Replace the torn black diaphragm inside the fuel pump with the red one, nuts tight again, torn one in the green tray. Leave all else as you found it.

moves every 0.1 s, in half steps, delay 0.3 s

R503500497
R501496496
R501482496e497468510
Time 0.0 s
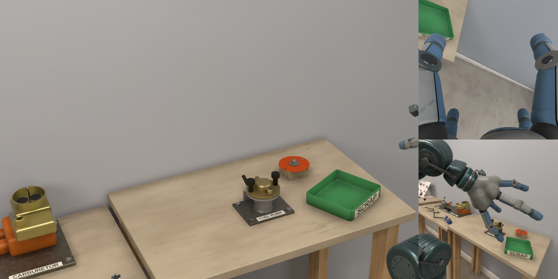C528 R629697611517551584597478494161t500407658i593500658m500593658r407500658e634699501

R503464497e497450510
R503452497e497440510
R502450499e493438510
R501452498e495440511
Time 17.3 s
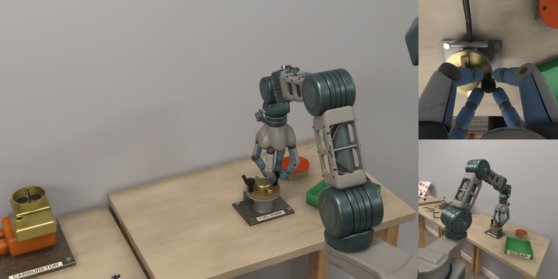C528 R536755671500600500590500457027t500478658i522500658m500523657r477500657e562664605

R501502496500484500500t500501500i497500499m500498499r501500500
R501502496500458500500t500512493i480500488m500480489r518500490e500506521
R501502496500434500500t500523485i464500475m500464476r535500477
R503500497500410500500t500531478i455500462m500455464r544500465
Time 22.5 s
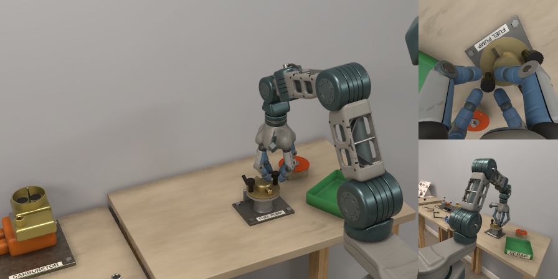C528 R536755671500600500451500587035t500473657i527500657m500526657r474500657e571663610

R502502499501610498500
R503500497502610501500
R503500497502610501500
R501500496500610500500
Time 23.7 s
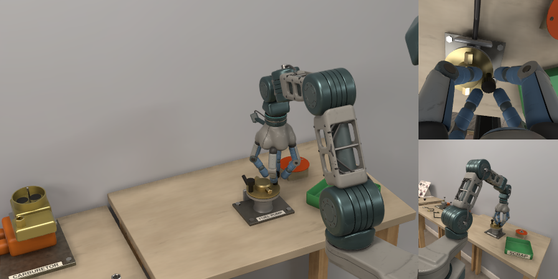C528 R536755671500600500595500470031t500475657i525500657m500524657r475500657e562664606

R501500498502504501500t500504500i496500500m500495500r503500500
R501500498502484501500t500504501i496500501m500501500r503500501e499508518
R501500498500458500500t500499500i496500500r503500500
R502500499500434500500i501500500m500500499r504500500
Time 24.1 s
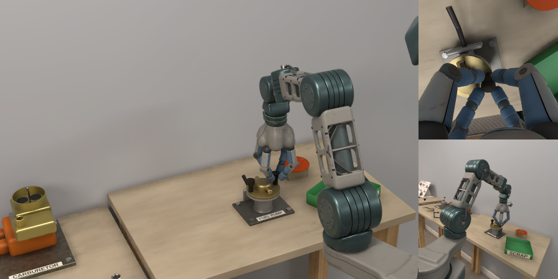C528 R537754671500600500581500442022t500479657i521500657m500520658r478500657e561664605

R501502496500410500500t500507497i491500495m500488495r509500496
R501500496500396500500t500520490i473500483m500471483r527500484
R502500499500390500500t500529482i458500469m500458469r540500470
R502500499500390500500t500530480i456500464m500455464r543500465
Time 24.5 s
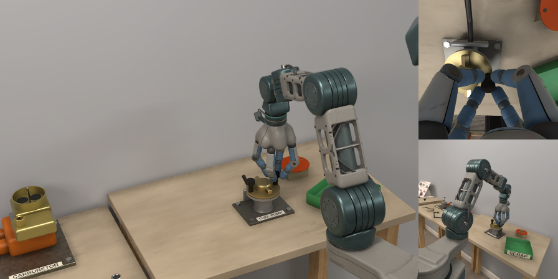C528 R536754671500600500597500474023t500479657i520500658m500521658r480500658e563664606

R503498497499388502500t500530480
R502498499499388502500i457500465
R502498499500388500500
R502498499500388500500
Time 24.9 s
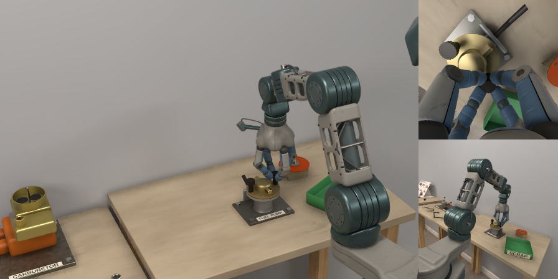C528 R536755671501600500586499550016t500483656i517500657m500518657r482500657e565663607

R502498499500388500500
R502496499499390502500
R502496499499390502500
R502496499500388500500
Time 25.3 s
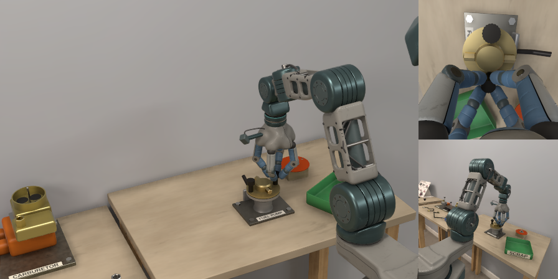C528 R536754671500600500522500597016t500483656i517500657m500518657r482500657e568663608

R501496498500388500500
R500496500500388500500
R500496500500388500500
R501496498502388501500
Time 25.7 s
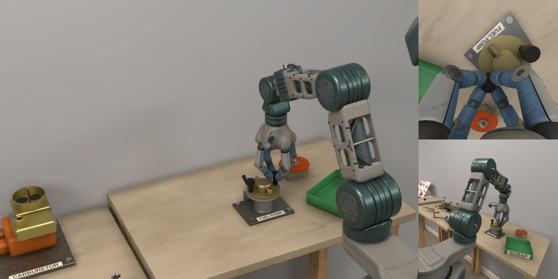C528 R537754671500600500445500584016t500483656i517500657m500518657r482500657e571663609

R501496498500388500500
R501496498500388500500
R501496498500388500500
R501494498500388500500
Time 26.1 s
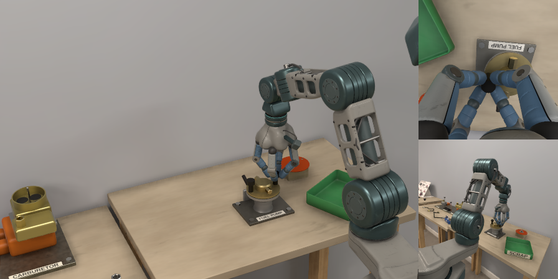C528 R537754671500600500402500518016t500483656i517500657m500518657r482500657e573663611

R501494498500388500500
R501494498501388502500
R501494498501390502500
R501494498502394501500
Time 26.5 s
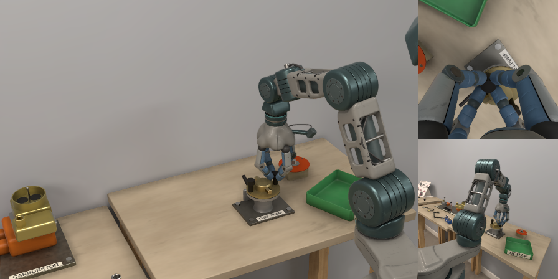C528 R537754671501600499419500441016t500483656i517500657m500518657r482500656e575664612

R501494496500418500500
R501494496500446500500
R501494496502474501500
R501494496502492501500
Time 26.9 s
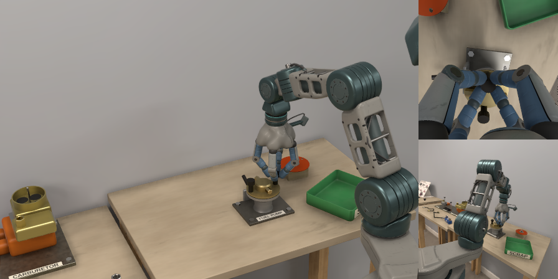C528 R537754671500600500483500402016t500483656i517500657m500518657r482500657e578664613

hold
hold
R501494496500504500500t500516492i475500486m500474485r524500486
R501494496500510500500t500499500i499500500m500499500r499500500
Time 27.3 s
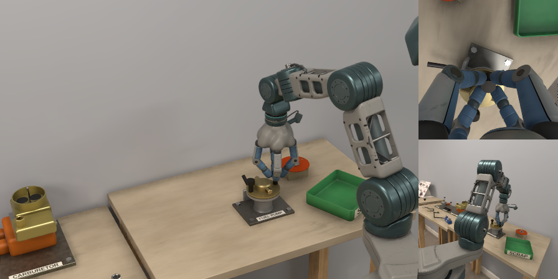C528 R537754671500600500500500400016t500483656i517500657m500518657r482500657e578665614

R501494496500526500500t500498500i502500500m500502500r498500500
R501496496502544501500t500496500i504500500m500504500r496500500
R501498496502572501500t500494500i506500499m500506499r494500500
R501502496500596500500t500493500i507500499m500506499r494500500
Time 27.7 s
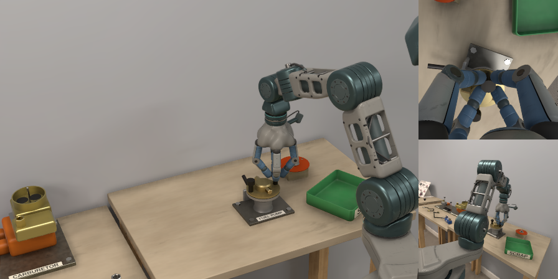C528 R537754671500600499494499400020t500481657i519500658m500520658r480500657e578665614

R501502496498608499500t500495501m500504500
R501502496500610500500i502500500e480508513
R501502496500610500500
R503502497500612500500
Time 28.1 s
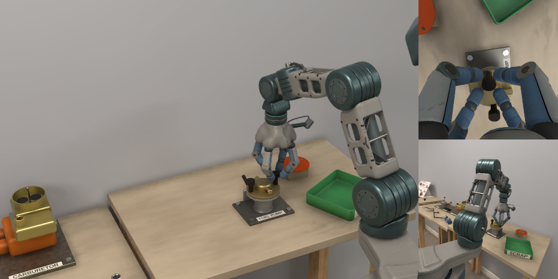C528 R536753671500600500442500419032t500475657i525500657m500526657r475500657e577664613

R503502497500612500500
R501502496500610500500
R503500497500610500500
R501500496500610500500
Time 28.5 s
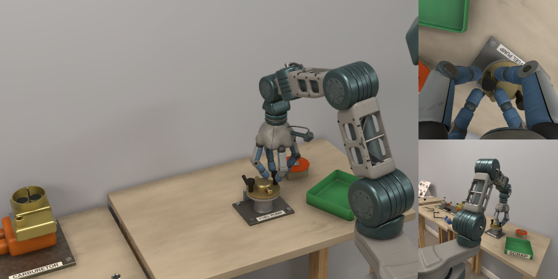C528 R536754671500600500401500485035t500473658i527500657m500527657r473500657e575663612

R501502496500610500500
R501502496500612500500
R502500499500612500500
R501500498500610500500
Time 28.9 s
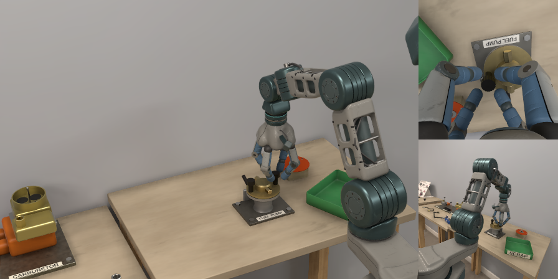C528 R536754671500600500420500561035t500473658i526500657m500527657r473500657e573663610

R501500496500610500500
R501502496500610500500
R503502497500610500500
R501502498500610500500
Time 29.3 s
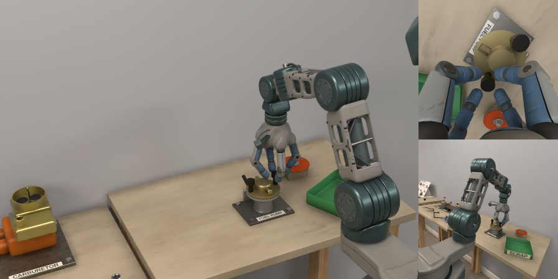C528 R536754671500600500488500599035t500473658i526500657m500527657r473500657e570663609

R501500498500612500500
R501500496500612500500
R503500497500610500500
R503502497501610498500
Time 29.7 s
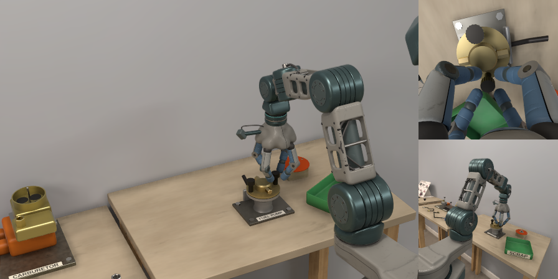C528 R536754671500600499563500577035t500473658i526500657m500527657r473500657e567663608

R501502496501610498500
R501502496502608501500t500505500i496500500m500495500r504500500
R501500496502594501500
R503500497500574500500t500505500m500495500r504500500
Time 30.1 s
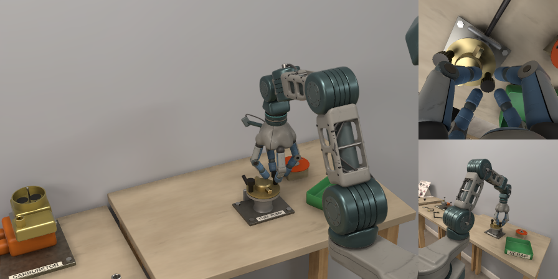C528 R537754671500600499600500508035t500473658i526500657m500527657r473500657e564663607

R501500498500550500500t500505500i496500500m500495500r504500500
R501502498500528500500t500505500i496500500m500495500r504500500
R501500496500504500500t500505500m500495500r504500501
R501500496500484500500t500500499i496500500m500500499r504500500
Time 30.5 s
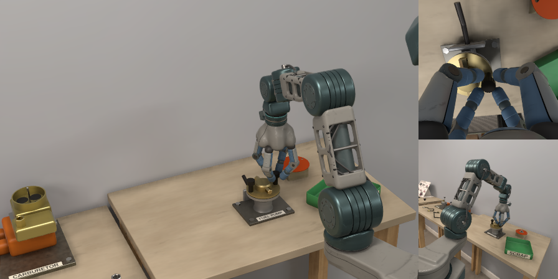C528 R537754671500600500586500448025t500479658i523500657m500522658r477500657e562664605

R503502497500458500500t500503499i499500500m500497499r501500500
R503502497500434500500t500514493i482500491m500479489r519500490
R503500497500412500500t500526485i466500477m500463475r534500476e506506523
R503500497500396500500t500532478i457500465m500454463r544500464
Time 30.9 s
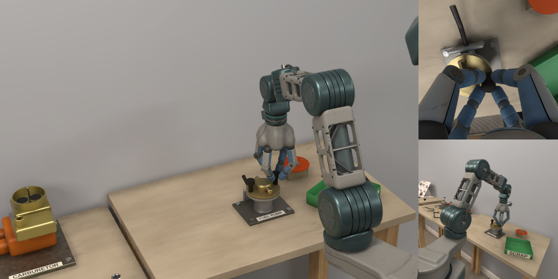C528 R536754671500600500586500449022t500481658i520500658m500521658r480500658e561664605

R503498497502390501500
R503498497502388501500i459500466
R502498499500388500500r542500466
R502496499500388500500
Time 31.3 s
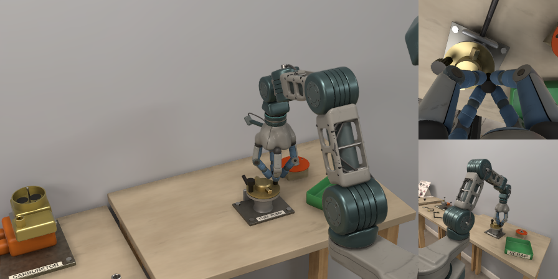C528 R536754671500600500599500513016t500483657i518500656m500518657r482500657e564663606

R502496499499388502500
R502496499499388502500
R502496499500388500500
R502496499500390500500
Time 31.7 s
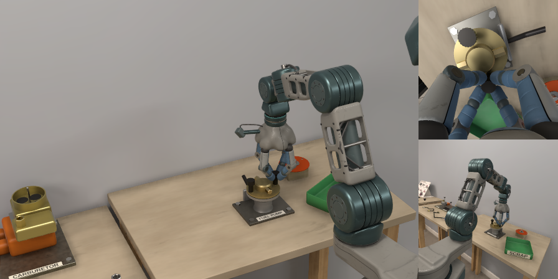C528 R536754671500600500559500581016t500483657i517500656m500518657r482500657e566663607

R502496499500390500500
R501496498499388502500
R501496498499388502500
R500494500500388500500
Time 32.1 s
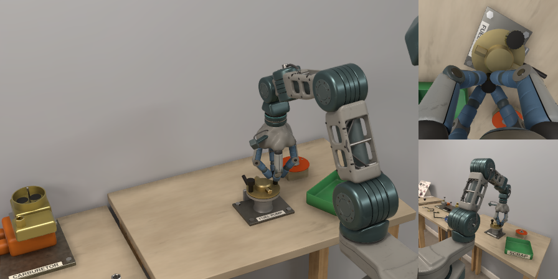C528 R537754671501600500483500599016t500483657i517500656m500518657r482500657e569663609

R501494498502388501500
R501494498502388501500
R501494498500388500500
R501494498500388500500
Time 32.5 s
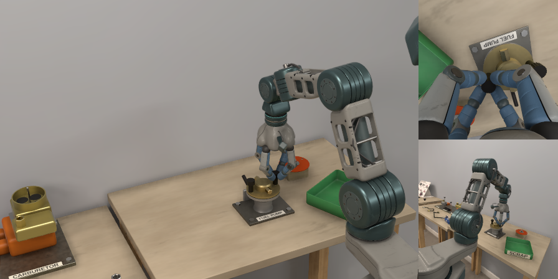C528 R537754671501600500417501556016t500483657i518500656m500518657r482500657e572663610

R501494498500388500500
R501494498500388500500
R501494498500388500500
R501494498500388500500
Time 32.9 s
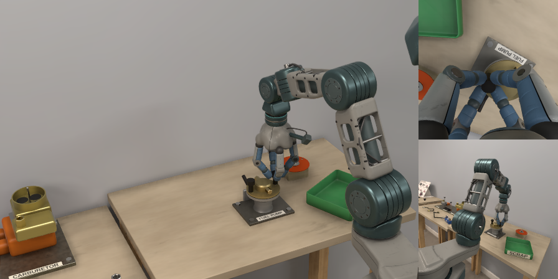C528 R537754671500600500402500478016t500483657i518500656m500518657r482500657e575663611

R501494496500388500500
R501492496500394500500
R501492496499418502500
R501492496501448502500
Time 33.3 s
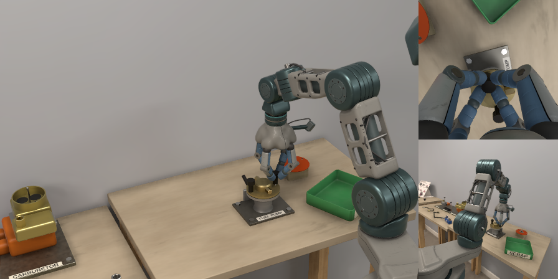C528 R537754671500600500449500414016t500483657i518500656m500518657r482500657e577664613

R501492496502474501500
hold
hold
hold
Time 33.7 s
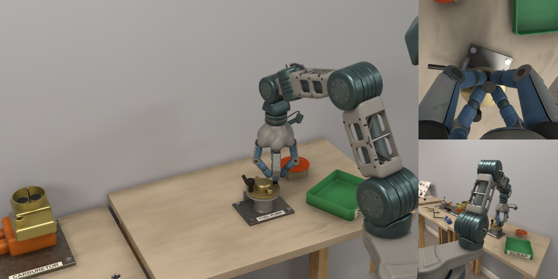C528 R537754671500600500498500400016t500483657i517500656m500518657r482500657e578664614

R501492496500504500500t500516491i476500486m500475485r524500485
R501494496500510500500t500500499i501500500m500499500r501500500
R501494496500526500500t500498500i502500500m500502500r498500500
R501494496502544501500t500496500i504500500m500504500r496500500
